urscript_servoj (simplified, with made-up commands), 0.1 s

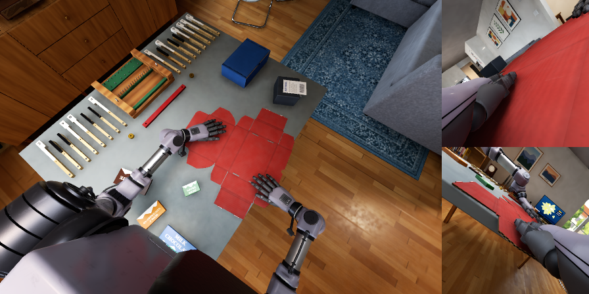R joints -9 8 103 64 -81 -81, 349 -130 711, 7 35 -93, 17 92 36, 31, tips 55 104 74, 31 145 95, 5 156 99, -20 146 96, -44 121 85. L joints -13 17 102 59 -42 -52, 437 255 711, 31 -20 -93, -76 54 -37, 30, tips 55 -104 75, 30 -143 96, 5 -154 101, -20 -145 97, -44 -123 84. Torso joints 598. Base. Camera 205 29 1523, 27 17 -95, 55 -84 0
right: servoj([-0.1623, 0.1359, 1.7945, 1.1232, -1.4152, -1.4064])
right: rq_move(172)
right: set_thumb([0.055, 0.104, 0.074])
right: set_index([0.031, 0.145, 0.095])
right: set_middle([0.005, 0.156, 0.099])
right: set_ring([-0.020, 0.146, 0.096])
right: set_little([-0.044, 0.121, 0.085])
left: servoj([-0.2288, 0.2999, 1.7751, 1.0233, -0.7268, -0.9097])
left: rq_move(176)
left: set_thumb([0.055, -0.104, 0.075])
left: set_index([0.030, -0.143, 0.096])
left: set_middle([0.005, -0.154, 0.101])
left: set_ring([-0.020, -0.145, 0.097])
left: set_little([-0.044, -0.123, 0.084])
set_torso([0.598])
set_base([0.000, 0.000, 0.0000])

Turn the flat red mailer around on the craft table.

right: servoj([-0.2880, 0.1253, 1.9023, 1.0405, -1.3352, -1.3481])
right: rq_move(214)
right: set_index([0.030, 0.135, 0.105])
right: set_middle([0.005, 0.145, 0.110])
right: set_ring([-0.019, 0.139, 0.104])
right: set_little([-0.044, 0.121, 0.086])
left: servoj([-0.0714, 0.2540, 1.6468, 1.0347, -0.9411, -1.0273])
left: rq_move(215)
left: set_index([0.029, -0.135, 0.105])
left: set_middle([0.005, -0.145, 0.111])
left: set_ring([-0.019, -0.139, 0.103])
left: set_little([-0.045, -0.122, 0.085])
set_torso([0.597])
set_base([0.000, 0.000, -0.0003])
